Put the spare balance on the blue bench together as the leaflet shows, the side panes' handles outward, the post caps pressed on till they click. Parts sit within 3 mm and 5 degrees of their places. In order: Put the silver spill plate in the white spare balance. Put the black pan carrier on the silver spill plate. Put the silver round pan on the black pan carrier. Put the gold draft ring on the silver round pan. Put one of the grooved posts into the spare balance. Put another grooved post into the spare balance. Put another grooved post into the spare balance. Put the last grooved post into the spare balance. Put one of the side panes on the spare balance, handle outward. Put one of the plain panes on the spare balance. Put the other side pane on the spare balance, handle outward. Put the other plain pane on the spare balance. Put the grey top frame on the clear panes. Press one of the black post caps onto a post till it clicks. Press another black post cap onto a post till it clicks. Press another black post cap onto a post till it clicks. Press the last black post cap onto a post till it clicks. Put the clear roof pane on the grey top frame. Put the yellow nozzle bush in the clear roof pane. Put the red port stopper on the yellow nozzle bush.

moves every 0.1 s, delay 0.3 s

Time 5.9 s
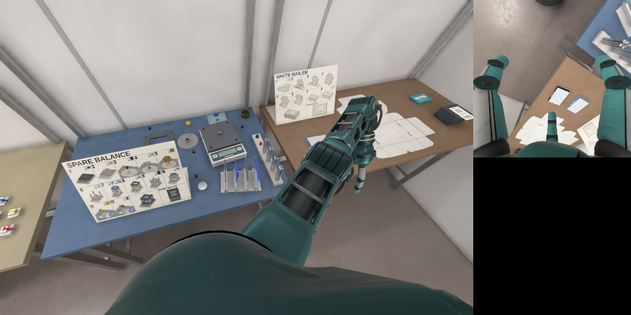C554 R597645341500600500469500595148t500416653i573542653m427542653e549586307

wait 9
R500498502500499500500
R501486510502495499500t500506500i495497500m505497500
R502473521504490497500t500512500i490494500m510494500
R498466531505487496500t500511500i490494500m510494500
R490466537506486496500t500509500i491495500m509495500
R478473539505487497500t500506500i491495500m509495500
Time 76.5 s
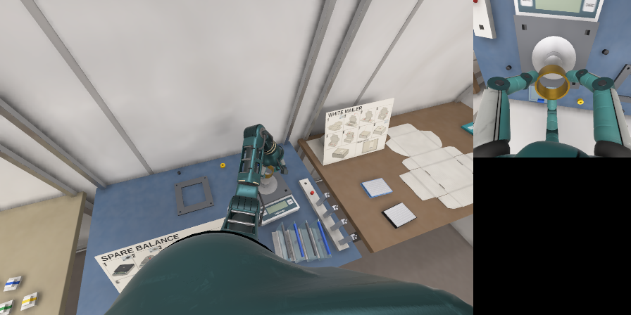C554 R535677360501600503400501507053t500465652i530517652m470518652e505630296

Ri486494496
Ri486494495
Ri486494495
Ri486494495
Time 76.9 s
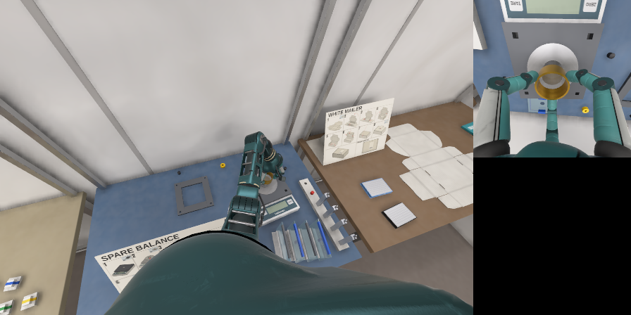C554 R535685359501600500401501511053t500465652i530517652m470518652e506630295

Ri486494496
Ri486494496
R500501500i486494496
R500509500i486494496
R499517500i486494496
R499520500i486494496
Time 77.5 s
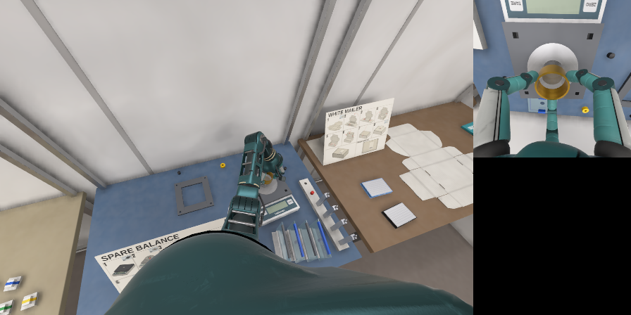C554 R535685359501600500401501511053t500465652i530517652m470518652e506630295

R499518500500501500500i486494496
R500512500i486494495
R500505500i486494495
R500503500i486494496
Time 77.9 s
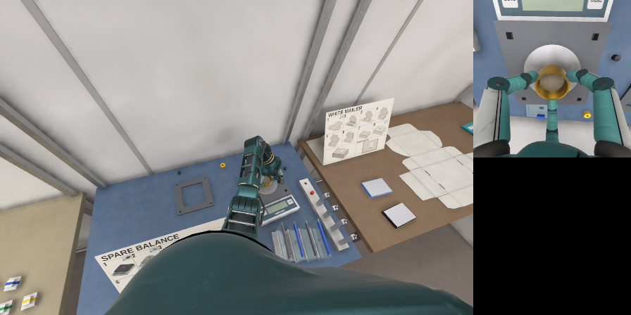C554 R535692359501600500401501511053t500465652i530517652m470518652e505630296

R500503500i486494496
R500502500i486494496
Ri486494496
Ri486494496
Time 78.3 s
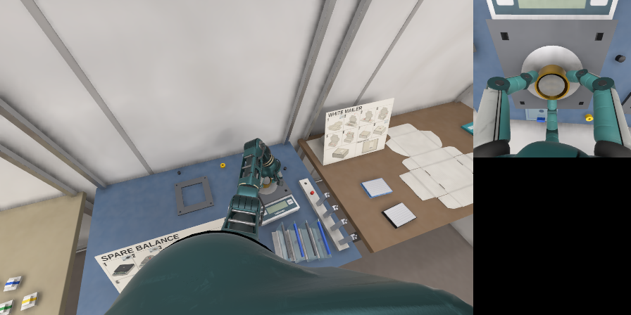C554 R535695359501600500401501512053t500465652i530517652m470518652e506630296

Ri486494496
Ri486494496
Ri486494496
Ri486494496
Ri486494496
Ri486494496
Ri486494496
Ri486494496
R500501500t500509497i489495497m511494497
Rt500503499i496498499m504498499
Rt500499500i501500500m499500500
Rt500499500i501501500m499501500
Rt500498500i502501500m499501500
R500500500t500498500i502501500m498501500
Rt500495500i505503500m495503500
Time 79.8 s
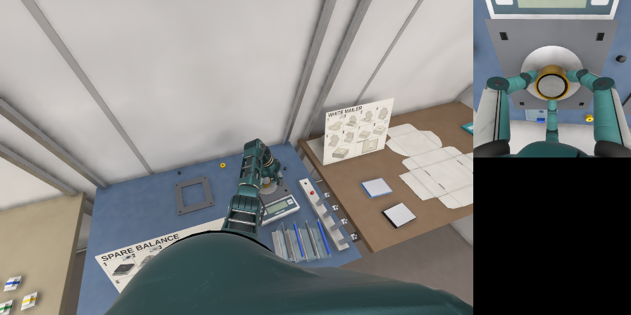C554 R535695359501600500401501512054t500465652i531518652m469518652e506630296

Rt500495500m495503500
Rt500496500
Ri502501500
R500498500t500499500
R500490500
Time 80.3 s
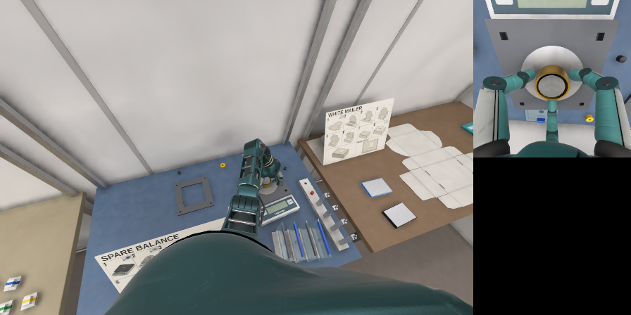C554 R535695359501600500401501512066t500459652i536521652m464521652e506630296

R500483500
R499486500
hold
hold
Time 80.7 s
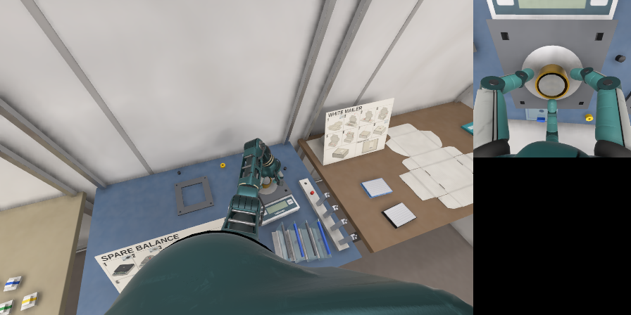C554 R535693359501600500401501512069t500457652i537521652m463522652e506630296

hold
hold
R513493491500504500500t500505500i495497500m505497500
R527485482501509500500t500511500i490495500m510494500
R537482475501513501500t500512500i490494500m510494500
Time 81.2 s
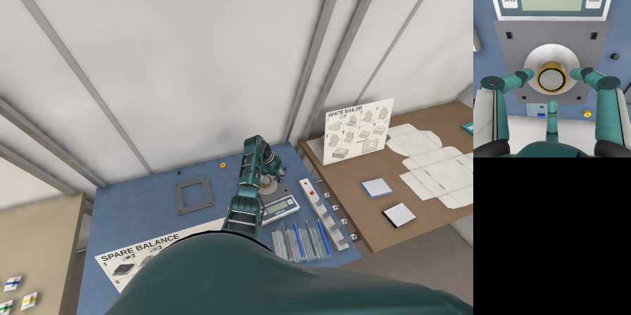C554 R535690359501600500401501512069t500457652i537521652m463522652e505630296

R541483472500515501500t500505500i496498500m504498500
R543485469499515500500t500504499i495497498m506497498
R543487469499515500500t500502500i498499500m502499500
R542488470499515500500t500504500i497498500m504498500
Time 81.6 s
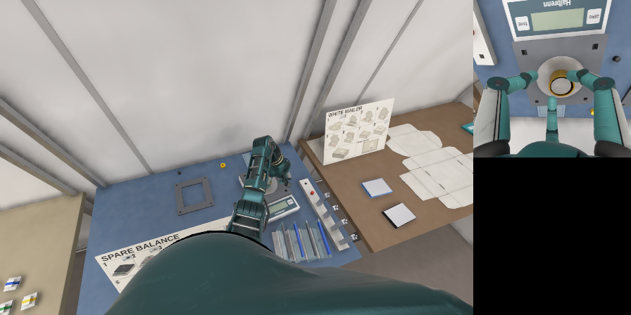C554 R544685353500600501403500523051t500467652i530517652m470517653e510632292

R542487470499515500500i498499501m502499501
R543487470500515499500t500503499i496497499m505497499
R543488469500515499500t500501500i499499500m501499500
R542489469499515500500t500503500i497498499m503498499
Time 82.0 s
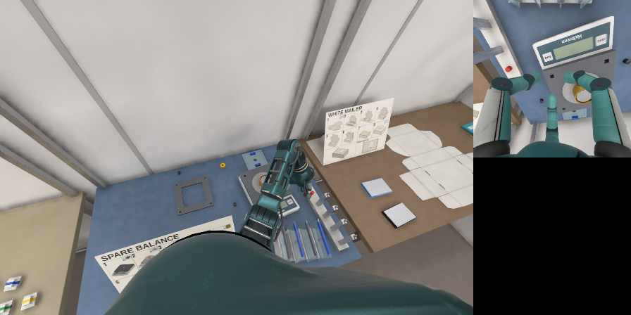C554 R562679340500600501410499544043t500471652i526515652m474515652e518632288

R542489469499515500500t500506498i493496497m508496497
R543489469500515500500t500499501i501500501m499501501
R543490469500515500500t500497501
R542493469500515500500m495503502
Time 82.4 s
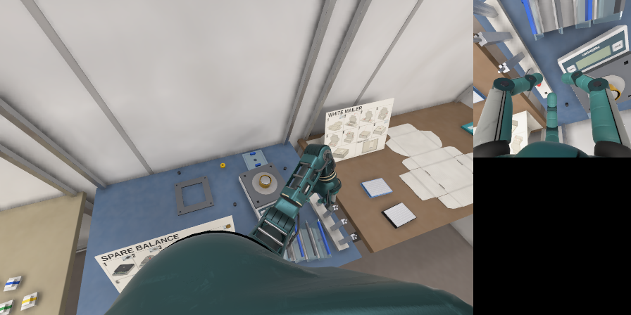C554 R581674327500600500422500563036t500473652i523513652m477513652e528630286

R540498470500514499500
R529509478499510499500
R516517488499506500500
R506513496
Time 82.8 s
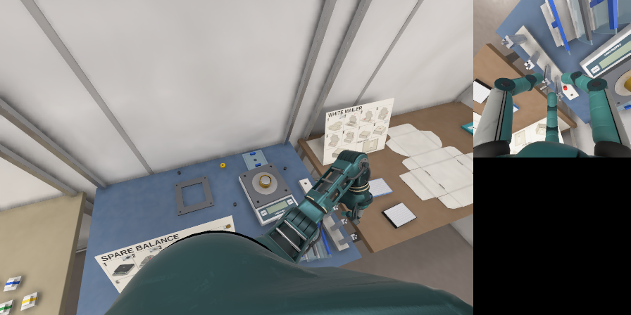C554 R599670313499600501438499579037t500473652i523513652m477513652e540625283

R501504499
R499500500500500499500
hold
hold
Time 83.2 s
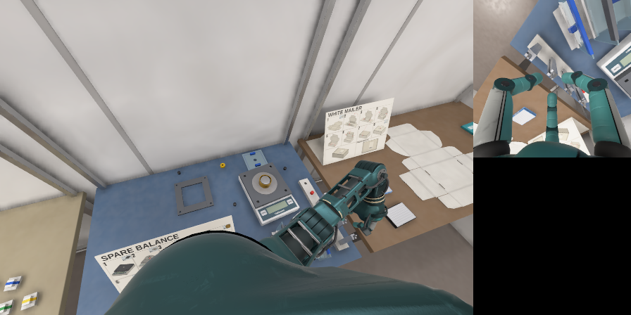C554 R607675307499600500447499585038t500473652i524514653m476514653e546621282

hold
R500510501
R499520501500499500500
R499522501
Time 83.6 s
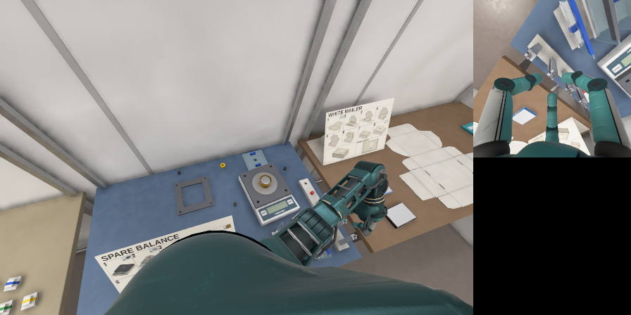C554 R608675307500600500447500585038t500473652i524514653m476514653e546621282

R500520500
R500518500
R500517500
R500511500
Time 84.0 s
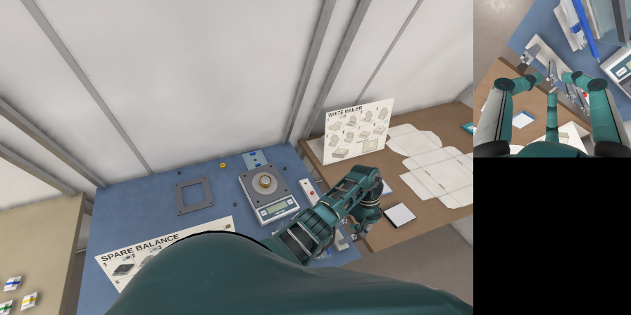C554 R607681307500600500446500584038t500473652i524514653m476514653e546622281

hold
hold
hold
Rt500506500i495497500m505497500
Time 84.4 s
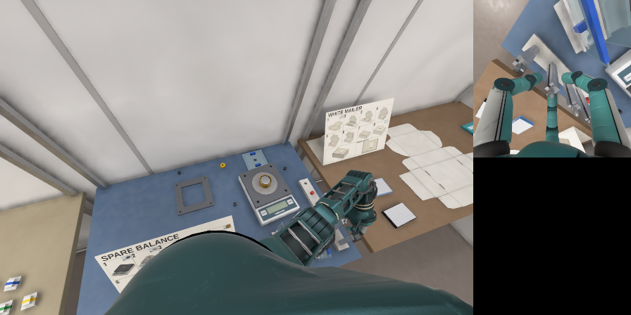C554 R607688307500600500446500584038t500473652i524514653m476514653e546621282

Rt500511500i490494500m510494500
Rt500503499i495497498m505497498
Rt500501500i499499500m501499500
Rt500503500i497498500m503498500
Rt500506499i493496498m507496498
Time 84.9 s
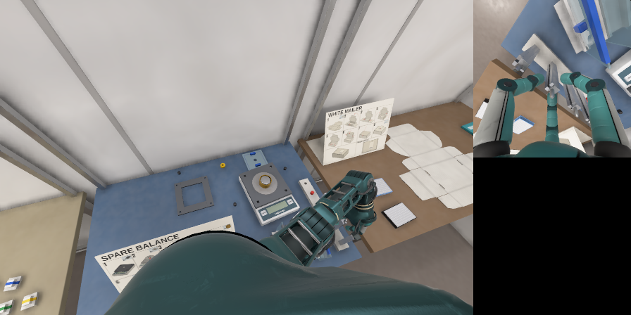C554 R608688307500600500446500584028t500478653i520511653m480511653e546621282

Rt500501500i499499500m501499500
Rt500501499i498499499m502499499
Rt500507497i491495496m509495496
Rt500513494i484491491m516491491
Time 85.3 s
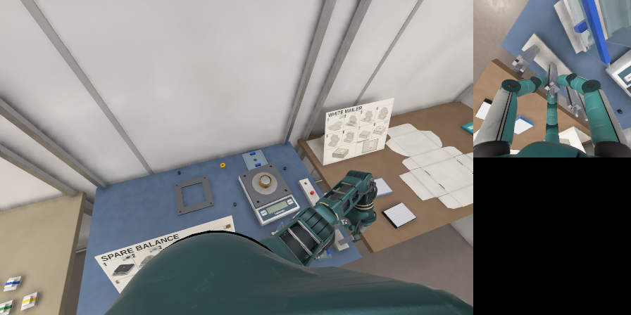C554 R607688307500600500446500584019t500482652i515509652m484509652e546621282

Rt500513494i483490490m518490490
hold
hold
R500492500t500508497i490494495m512493494
R500483500
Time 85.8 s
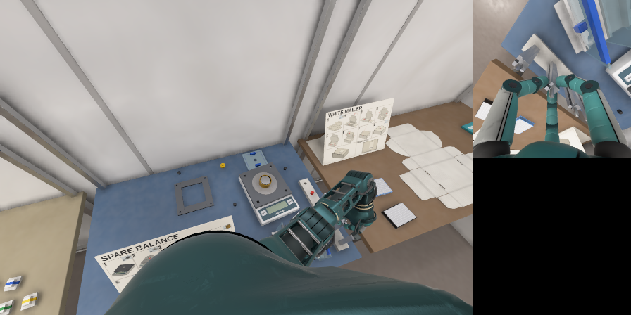C554 R607688307500600500446500584016t500484651i514508651m485509652e546621282

R500474500
R499470500t500509496i489494494m513492493
R500470500t500510495i487493493m515491492
R500475500t500512494i485492491m516490490
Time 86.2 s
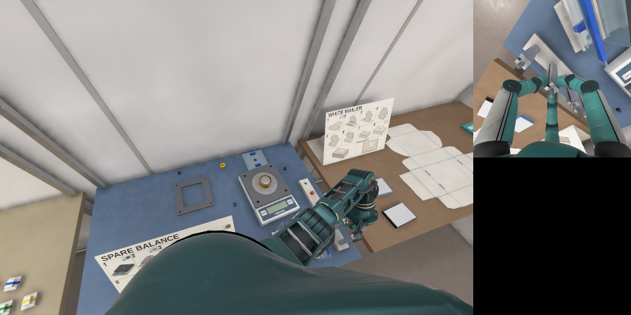C554 R607686307500600500446500584017t500483652i514508652m485509652e546621281

R500485500i484491491m517490490
Rt500512494
hold
hold
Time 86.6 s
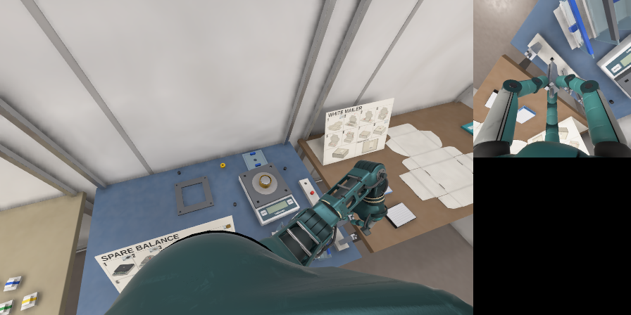C554 R607673307500600500446500584016t500484652i514508652m485509652e546621282

R486497506500488500500
R471494514499476500500
R461494522500468500500
R457493528500466500500
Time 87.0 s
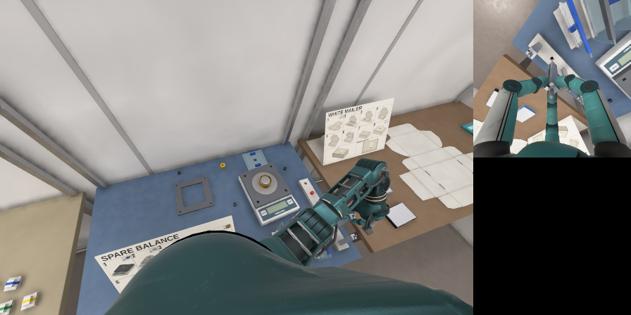C554 R607672307500600500446500584016t500484652i513508651m485509652e546621282

R454494527501467500500
R452495523501470500500
R450496519500472500500
R449496516500473500500
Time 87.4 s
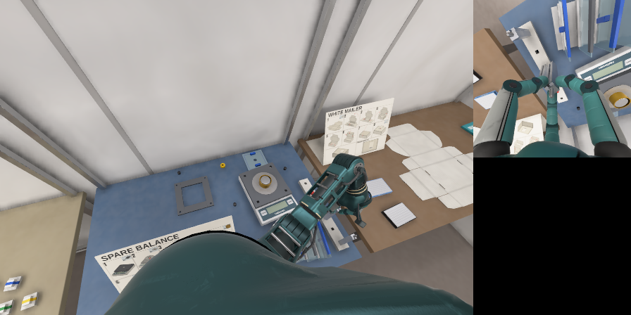C554 R593669316500600500416500555016t500484652i513508652m485509652e533631281

R448496514500474501500
R447496512500475501500
R447496512500475501500
R447497512500475501500
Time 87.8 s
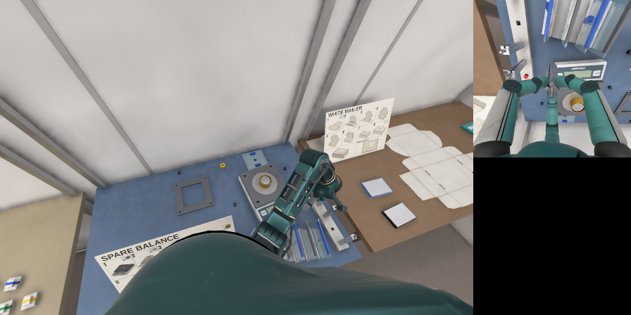C554 R571667324501600500401501515016t500484652i513508652m485509652e519638277

R448497512500476501500i487493492m517489490
R448498512500475501500t500514493i490495494
R448501511500475501500
R450506511500476501500
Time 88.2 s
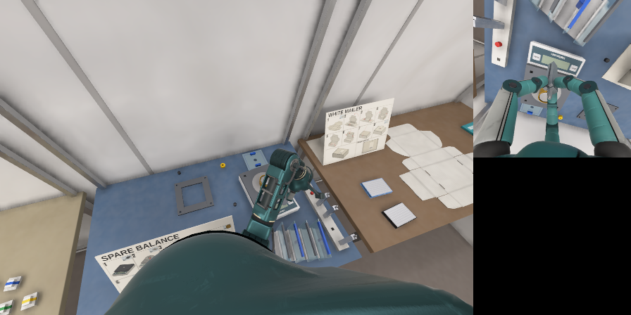C554 R549666329501600500403501477014t500483652i510506650m486508652e509642273

R464514508500483501500i490495494m516489490
R480519504500491501500i490495494m516489490
R493514501501496501500i490495494m516489490
R499505500m515488490
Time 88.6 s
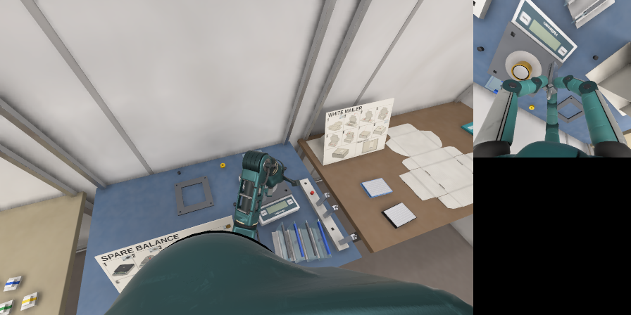C554 R529666334501600500415500448014t500483652i510506650m486508652e501644270

Ri490495495m515488490
Rt499514493m515488490
Rt499514493i491495495m515488490
Rt499514493i490495494m515488490
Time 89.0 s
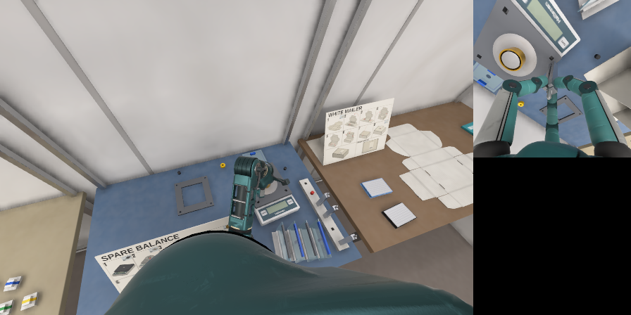C554 R521672335500600500423500437014t500483652i511506650m486508652e500645266

Rt499514493m515487490
Rt499514493m515487490
R501500500t499514493i491495495m514487490
R504501498502495500500t499514493m514487490
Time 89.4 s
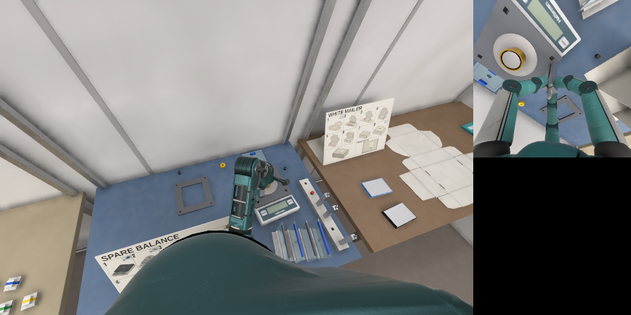C554 R522672335500600501422500437014t500483652i511506651m486508652e500645266

R507502496503490500500t499514493m514487490
R508503495503489500500t499514493m514486490
R507502496503491500500t499514493m514486490
R504502497502495500500t499514493i492495495m514486490
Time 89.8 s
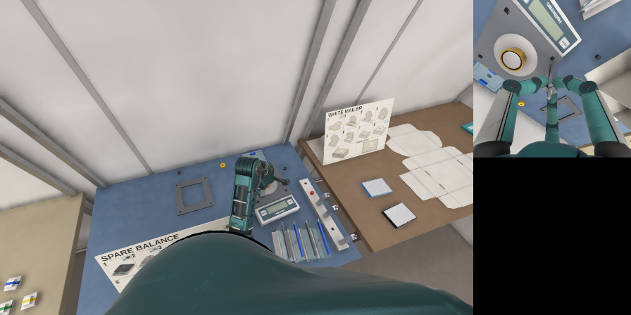C554 R522672335500600502424501435014t500483652i511506651m486508652e500646265

R501502499t499514493m514486490
R500503500t499514493i492495496m514486490
R499504500t499514493i492495496m514486490
Rt499514493i493495496m514485490
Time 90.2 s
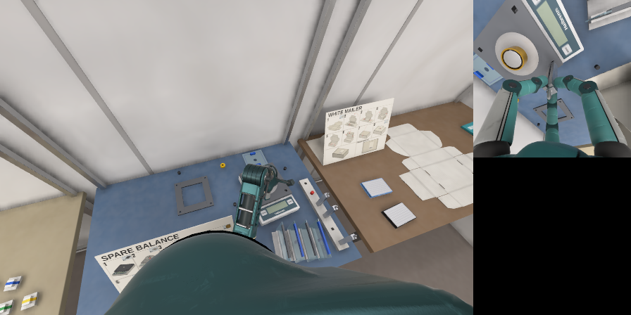C554 R525673334499600505433503426014t500483652i511506651m486508651e500647261

Rt499514493m514485490
Rt499514493m514485490
Rt499514493i493495496m514485490
R500501500t499515492i493495496m514485489
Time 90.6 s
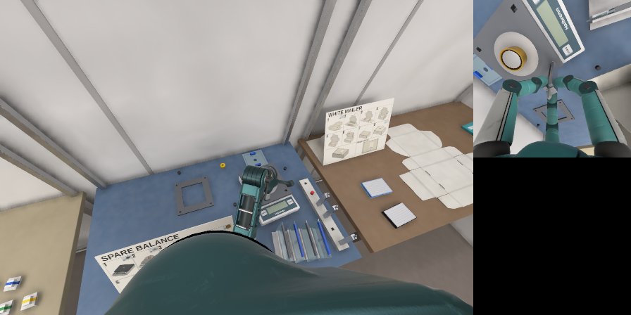C554 R525674334499600505433503426014t500483652i511506651m486508652e500647260

R500507500t499515492i493495496m514485489
R500512500t499515492i494495496m514485489
R500509500t499515493m513485490
Rt499515492m513485490
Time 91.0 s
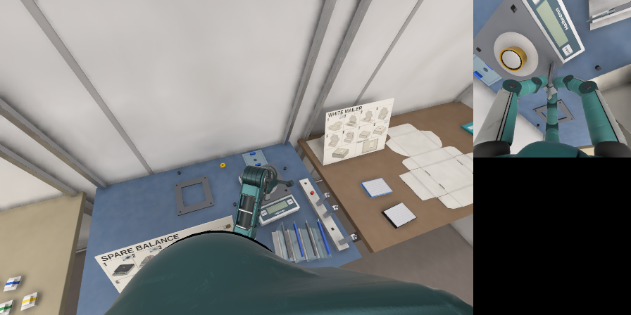C554 R525675334499600505433504426014t500483652i511506651m486508651e500647260

Rt499515492i494496497m513485490
Rt499515492i494496497m513485490
Rt499511495i496497498m511490493
Rt500504498i499499499m504496498
Rt500499500i501500500m499500500
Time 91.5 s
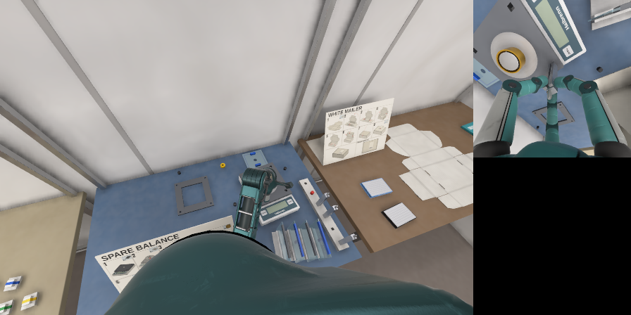C554 R525678334499600506433504426014t500483652i511506651m486508651e500647259

Rt500499500
Rt500499500i502501500m499501500
Rt500498500i502501500m498501500
Rt500494500i507504501m495503500
Rt500492500i508505501m493504500
Rt500495500i508504501m495503500
Ri505503501
R500498500
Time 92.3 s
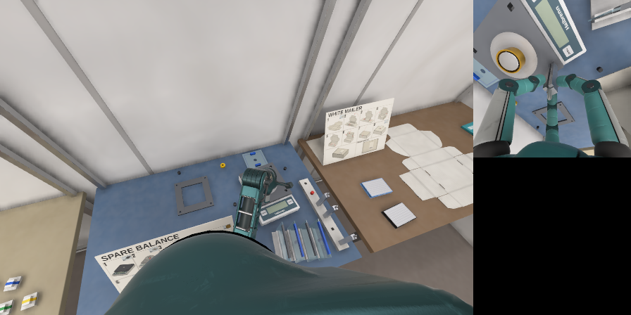C554 R525678334499600505433504426026t500477652i516509651m481511652e500647258

R500488500
R500477500
R500473500
R500476500
